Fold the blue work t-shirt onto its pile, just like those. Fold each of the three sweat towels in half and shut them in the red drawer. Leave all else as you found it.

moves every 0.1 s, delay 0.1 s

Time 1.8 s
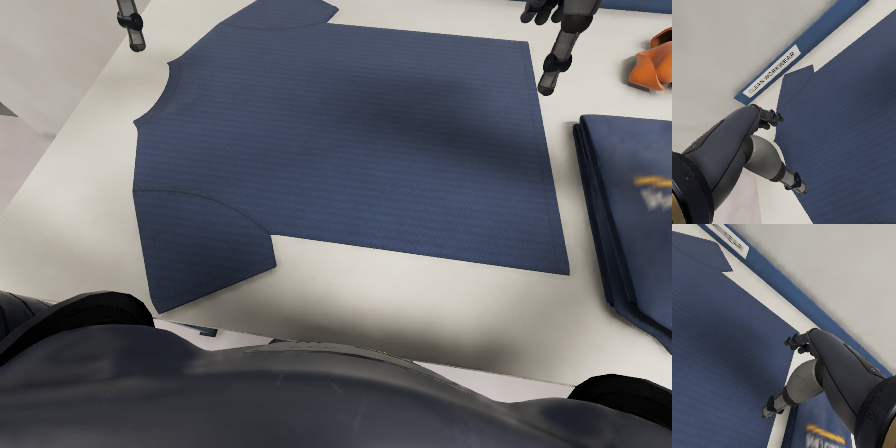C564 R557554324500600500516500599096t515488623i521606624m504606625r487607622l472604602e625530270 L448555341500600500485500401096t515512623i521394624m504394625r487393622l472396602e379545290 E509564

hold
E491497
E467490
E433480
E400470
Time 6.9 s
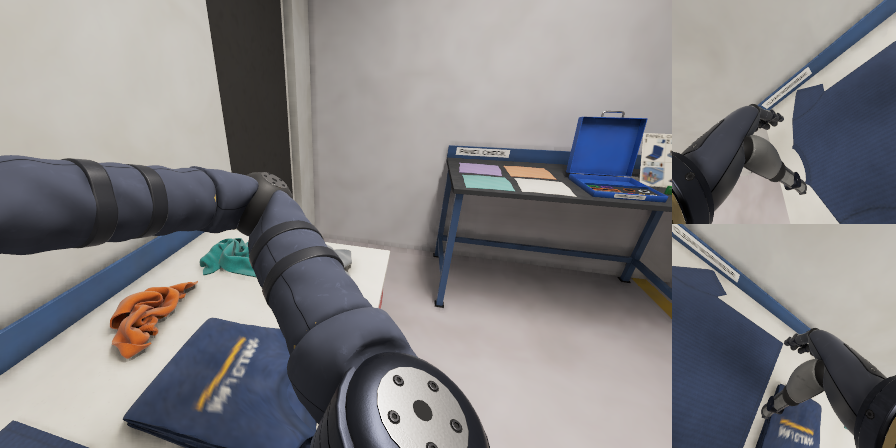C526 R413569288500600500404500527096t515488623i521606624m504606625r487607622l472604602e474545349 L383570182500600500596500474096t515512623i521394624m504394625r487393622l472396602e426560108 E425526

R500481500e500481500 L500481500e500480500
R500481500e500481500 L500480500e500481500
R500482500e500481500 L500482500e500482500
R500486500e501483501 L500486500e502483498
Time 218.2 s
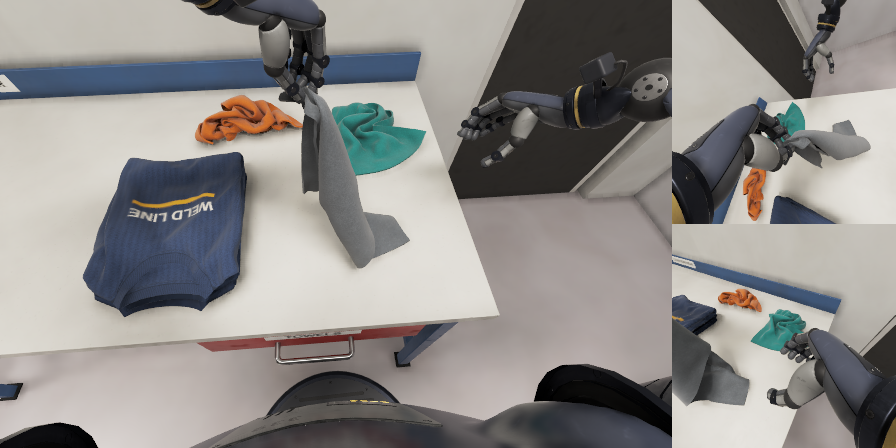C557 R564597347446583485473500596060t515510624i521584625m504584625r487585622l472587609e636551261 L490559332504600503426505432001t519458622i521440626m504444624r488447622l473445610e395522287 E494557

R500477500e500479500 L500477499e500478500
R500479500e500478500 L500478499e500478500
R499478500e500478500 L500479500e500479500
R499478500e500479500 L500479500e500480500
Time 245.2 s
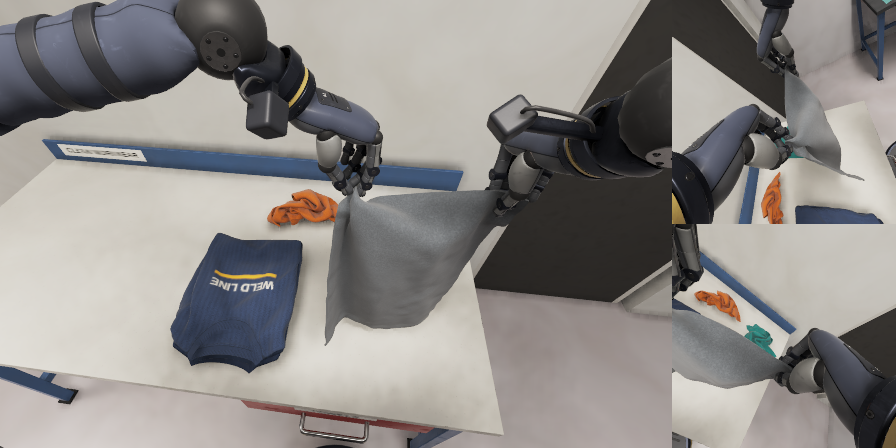C549 R556573317498600504510496599000t512537625i521551626m504551626r487547622l472549609e629545265 L506571323505600502405505470000t516457623i522441627m504444625r488450622l473447610e403536303 E506549

R500497498 L500500501500497500500
hold
hold
hold
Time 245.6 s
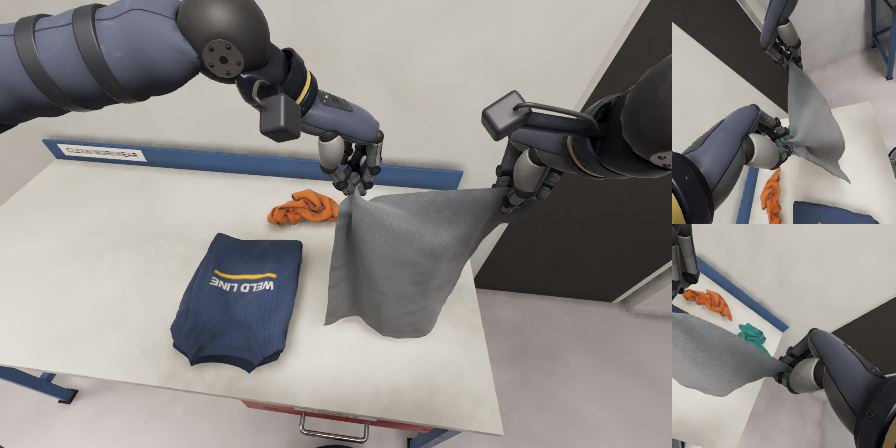C549 R556572316501600505513495599000t512537625i521551626m504551626r487547622l472549609e628544266 L506571323505600502406505466000t516457623i522441627m504444625r488450622l473447610e403536303 E506549

hold
hold
hold
hold
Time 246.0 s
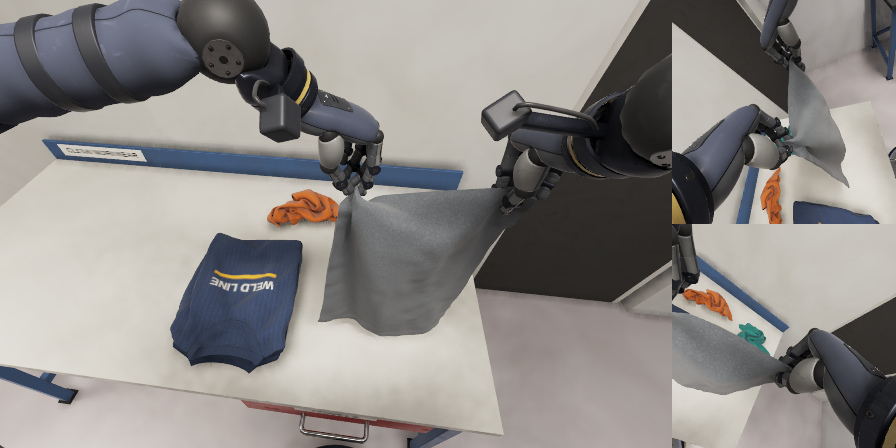C549 R556572317501600505512495599000t512537625i521551626m504551626r487547622l472549609e628544266 L506571323505600502406505466000t516457623i522441627m504444625r488450622l473447610e403536303 E506549

hold
hold
hold
hold
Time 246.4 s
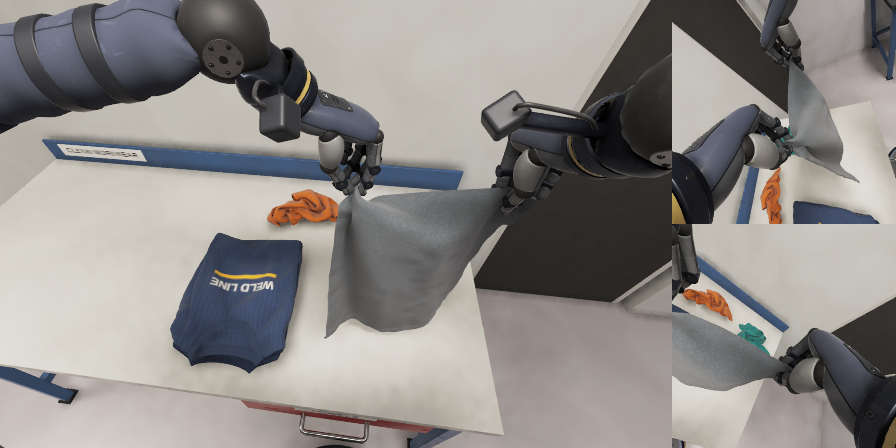C549 R556572317501600505512495599000t512537625i521551626m504551626r487547622l472549609e628544266 L506571323505600502406505466000t516457623i522441627m504444625r488450622l473447610e403536303 E506549

hold
hold
hold
hold
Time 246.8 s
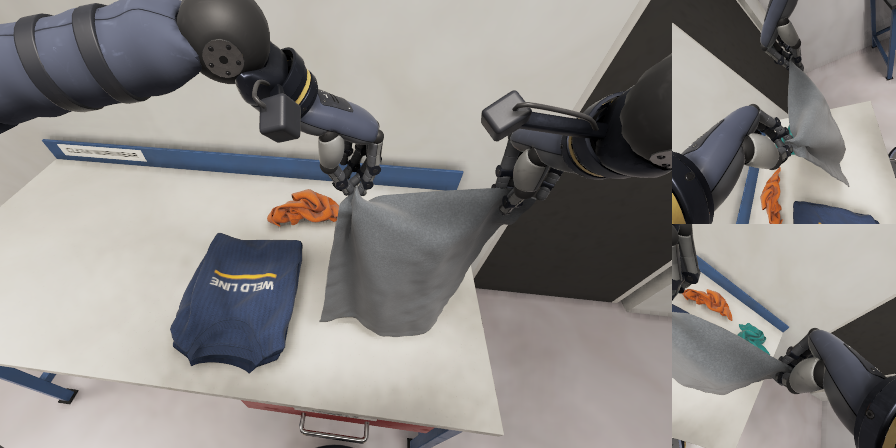C549 R556572317501600505512495599000t512537625i521551626m504551626r487547622l472549609e628544266 L506571323505600502406505466000t516457623i522441627m504444625r488450622l473447610e403536303 E506549

hold
hold
hold
hold
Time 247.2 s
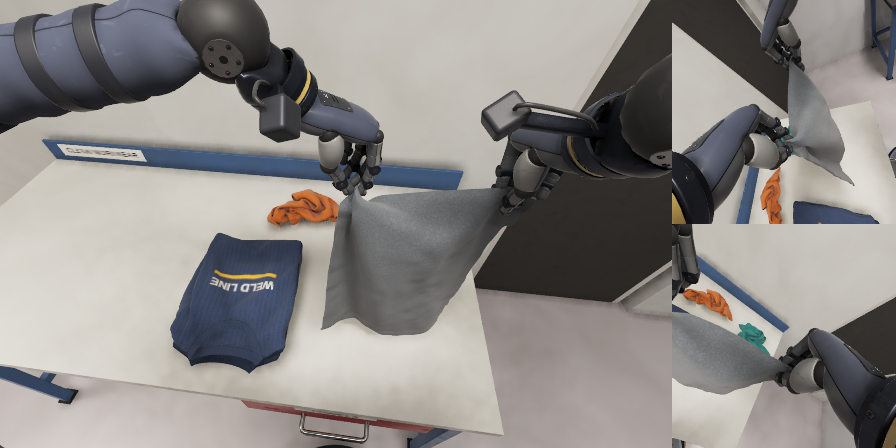C549 R556572317501600505512495599000t512537625i521551626m504551626r487547622l472549609e628544266 L506571323505600502406505466000t516457623i522441627m504444625r488450622l473447610e403536303 E506549

hold
hold
hold
hold
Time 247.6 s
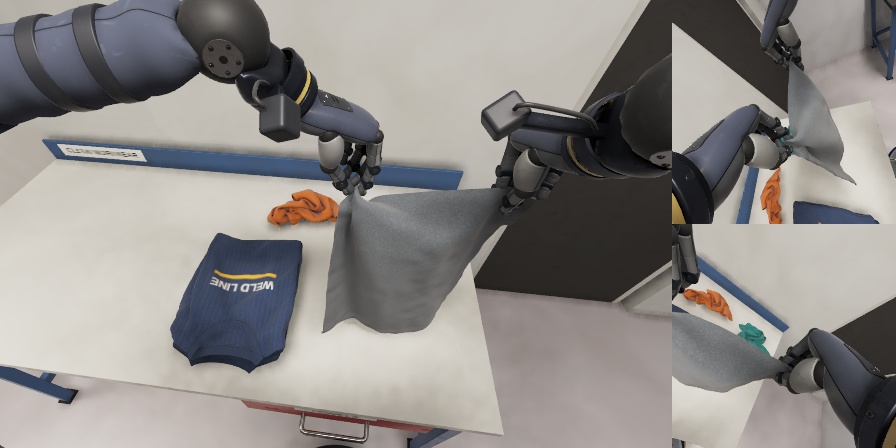C549 R556572317501600505512495599000t512537625i521551626m504551626r487547622l472549609e628544266 L506571323505600502406505466000t516457623i522441627m504444625r488450622l473447610e403536303 E506549

hold
hold
hold
hold
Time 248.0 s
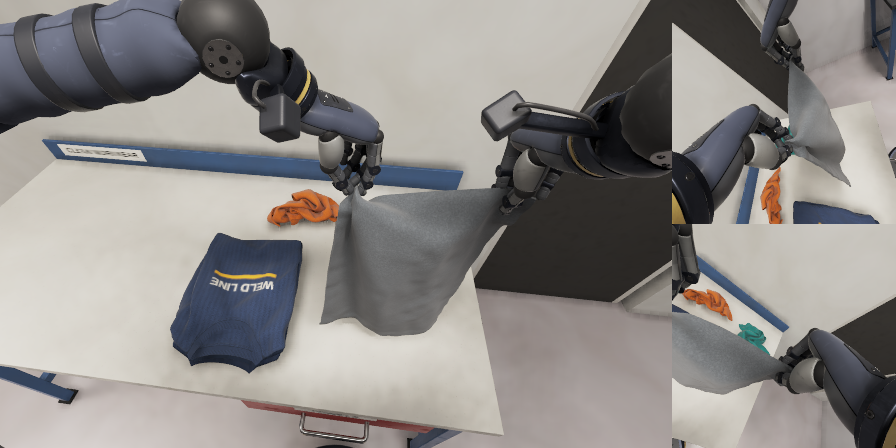C549 R556572317501600505512495599000t512537625i521551626m504551626r487547622l472549609e628544266 L506571323505600502406505466000t516457623i522441627m504444625r488450622l473447610e403536303 E506549

hold
hold
hold
hold
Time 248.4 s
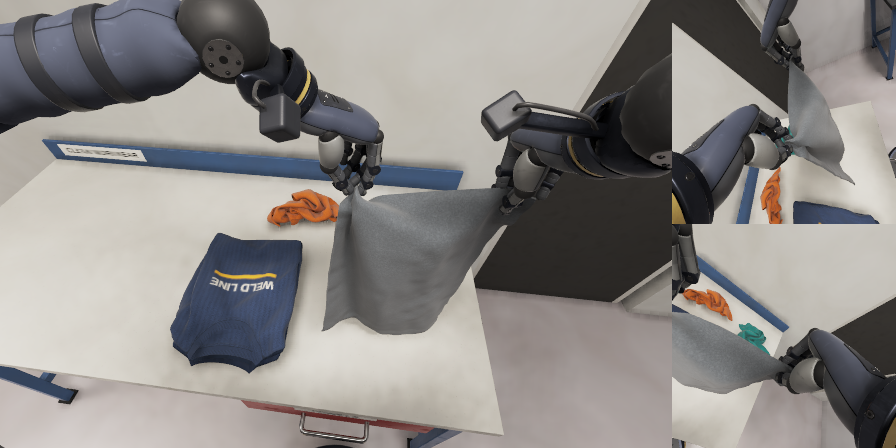C549 R556572317501600505512495599000t512537625i521551626m504551626r487547622l472549609e628544266 L506571323505600502406505466000t516457623i522441627m504444625r488450622l473447610e403536303 E506549

hold
hold
hold
hold
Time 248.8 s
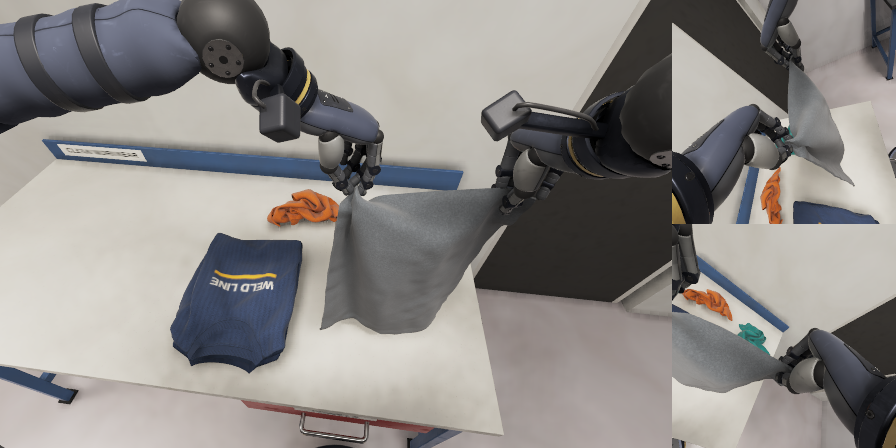C549 R556572317501600505512495599000t512537625i521551626m504551626r487547622l472549609e628544266 L506571323505600502406505466000t516457623i522441627m504444625r488450622l473447610e403536303 E506549

hold
hold
hold
hold
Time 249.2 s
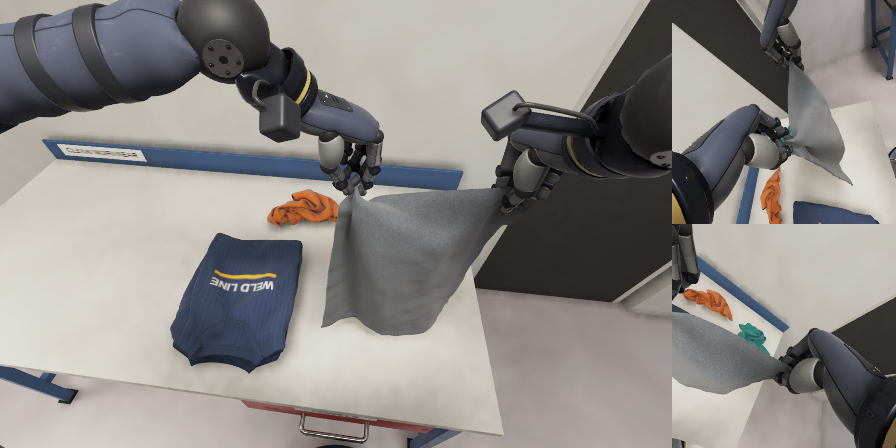C549 R556572317501600505512495599000t512537625i521551626m504551626r487547622l472549609e628544266 L506571323505600502406505466000t516457623i522441627m504444625r488450622l473447610e403536303 E506549

hold
hold
hold
R501499505 L501499504
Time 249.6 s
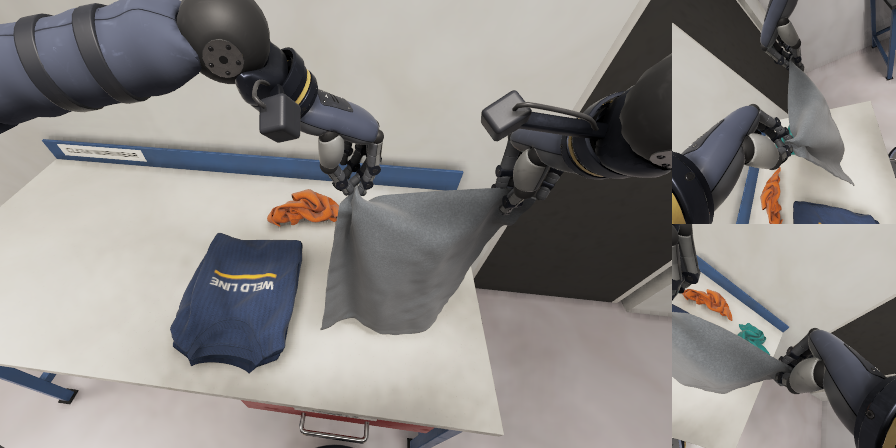C549 R556572317501600505512495599000t512537625i521551626m504551626r487547622l472549609e628544266 L506571323505600502406505466000t516457623i522441627m504444625r488450622l473447610e403536303 E506549

R502498510 L502499510e504498502
R503497518 L503498518e506498503
R505497525 L505497525e510500506
R506496530 L506496530e513502508
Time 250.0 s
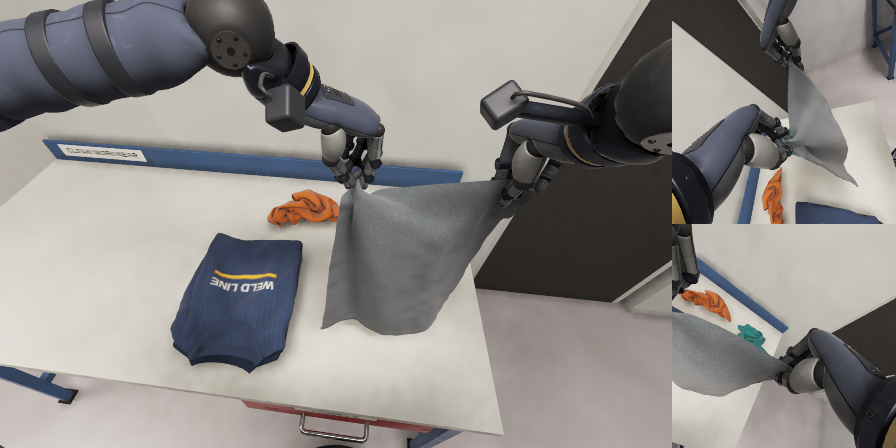C549 R557571322501600505512495599000t512537625i521551626m504551626r487547622l472549609e627545268 L507571329505600502406505466000t516457623i522441627m504444625r488450622l473447610e406535305 E506549

R506496532 L506496532e514502508
R506496532 L506496532e515502508
R506495531 L506495531e515502508
R506495531 L506495531e517501508
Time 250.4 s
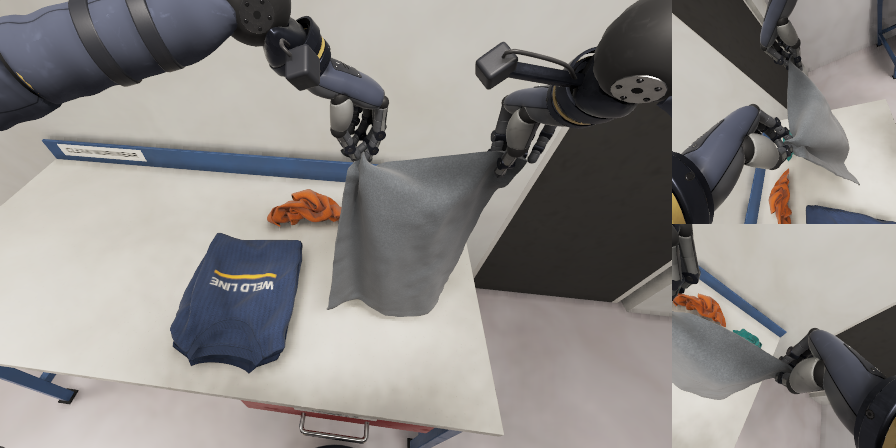C549 R560569336501600505512495599000t512537625i521551626m504551626r487547622l472549609e624545272 L510569342505600501406505466000t516457623i522441627m504444625r488450622l473447610e412536309 E506549

R506496531 L506496531e518501508
R505496530 L506496530
R505496527 L505496527
R504497520 L503498520
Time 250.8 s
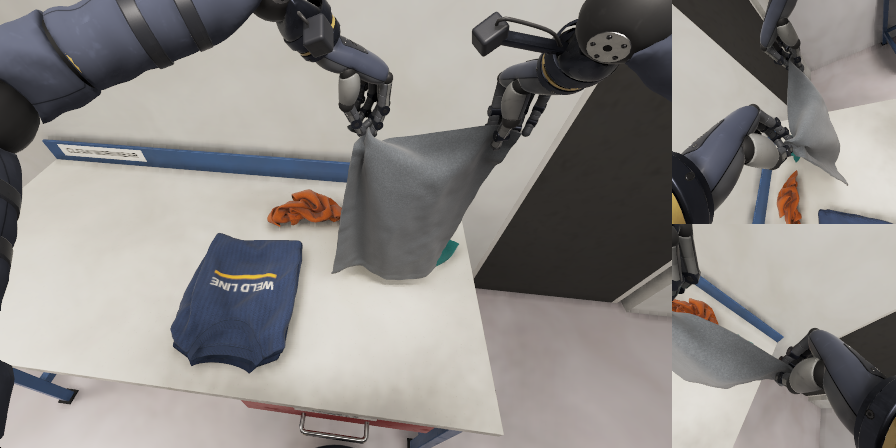C549 R562568350501600505512495599000t512537625i521551626m504551626r487547622l472549609e621545277 L513567356505600501406505467000t516457623i522441627m504444625r488450622l473447610e420537312 E506549

R503498512 L502498513
R500498505 L501498505
hold
R500499499 L500499499
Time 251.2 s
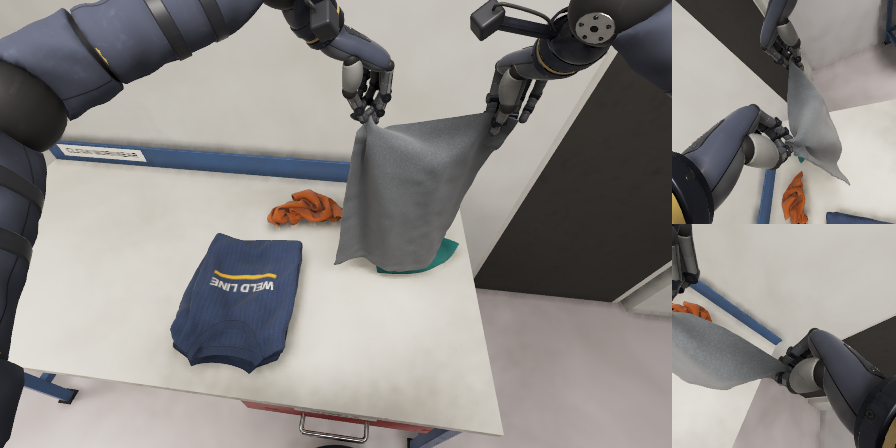C549 R563567354501600505512495599000t512537625i521551626m504551626r487547622l472549609e619545278 L514567361505600501406505467000t516457623i522441627m504444625r488450622l473447610e423538313 E506549

hold
hold
hold
R500501500 L500501500
